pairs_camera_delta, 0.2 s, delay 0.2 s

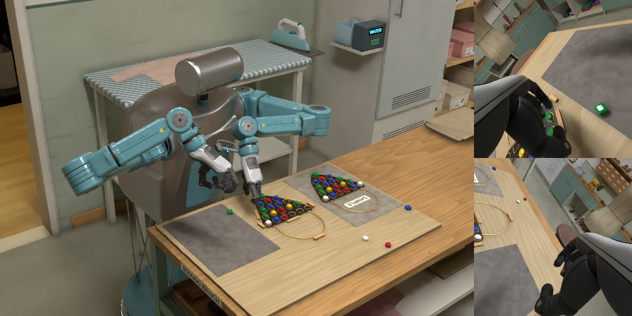R -51 91 1583, -1 89 46, 89 22 -40, 21, tips 17 21 107, 17 72 108, 6 44 74. L 43 130 1829, 0 89 46, -34 -44 84, 22, tips 17 -21 107, 17 -72 108, 6 -44 74. Base. Camera 1842, 1 -89 -46

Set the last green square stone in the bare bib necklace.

R: position x=+0 y=+0 z=+0 grip=+1 thumb thumb_x=+0 thumb_y=+0 thumb_z=+0 index index_x=+0 index_y=+0 index_z=+0 middle middle_x=+0 middle_y=+0 middle_z=+0 | L: position x=-57 y=+25 z=+3 rotation rx=+0.0 ry=+7.1 rz=+4.1 thumb thumb_x=+0 thumb_y=+0 thumb_z=+0 index index_x=+0 index_y=+0 index_z=+0 middle middle_x=+0 middle_y=+0 middle_z=+0 | base forward=+0 left=+0 turn_left=+0.0
